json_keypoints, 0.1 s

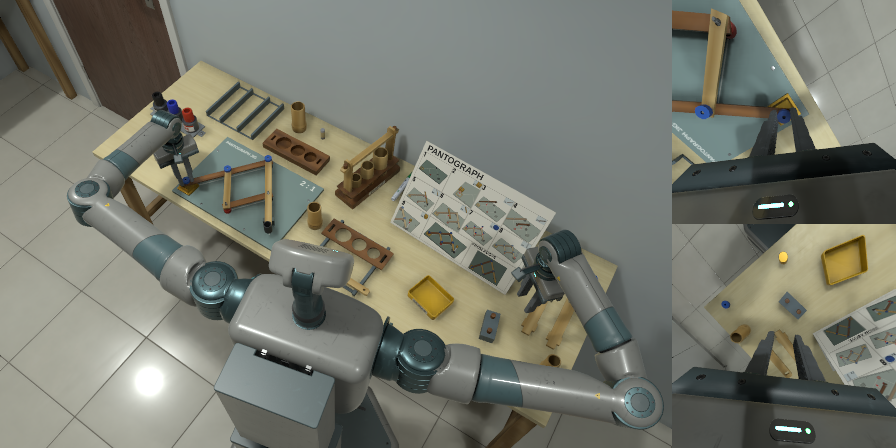R 390 -459 203, 0 0 -100, 84 54 0, 36. L 526 643 57, 0 0 -100, -79 62 0, 23. Base. Camera -391 -222 1534, 52 19 -83, 35 -94 0
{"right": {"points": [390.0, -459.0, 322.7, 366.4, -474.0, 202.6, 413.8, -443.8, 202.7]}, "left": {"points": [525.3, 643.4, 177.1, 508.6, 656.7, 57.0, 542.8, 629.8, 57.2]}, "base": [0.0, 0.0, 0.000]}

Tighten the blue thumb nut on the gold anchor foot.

{"right": {"points": [390.3, -459.0, 322.7, 366.7, -473.8, 202.6, 414.1, -443.6, 202.7]}, "left": {"points": [526.4, 643.6, 177.1, 522.4, 659.6, 57.2, 529.3, 628.2, 57.1]}, "base": [0.1, 0.0, 0.000]}
